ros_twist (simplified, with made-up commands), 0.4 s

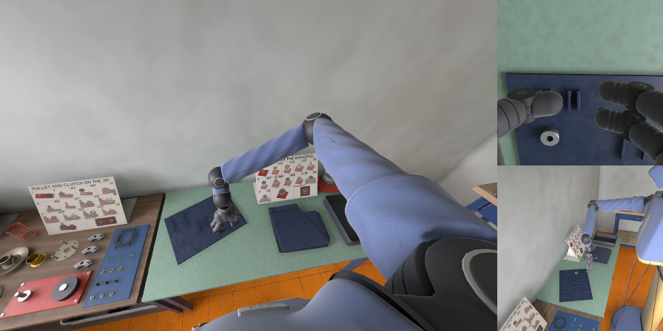R 570 -42 881, -1 0 -100, -23 97 0, 32, tips 0 -28 159, 15 27 161, -15 26 160. Base. Camera 137 -29 1734, 69 -21 -69, -29 -96 0

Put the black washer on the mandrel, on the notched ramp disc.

twist: {linear: {x: -0.021, y: 0.227, z: -0.073}, angular: {x: -0.01, y: -0.02, z: 0.04}}
gripper: {position: 0.032}
thumb: {thumb_x: 0.000, thumb_y: 0.000, thumb_z: 0.000}
index: {index_x: 0.000, index_y: 0.000, index_z: 0.000}
middle: {middle_x: 0.000, middle_y: 0.000, middle_z: 0.000}
cmd_vel: {linear: {x: 0.000, y: 0.000}, angular: {z: 0.000}}
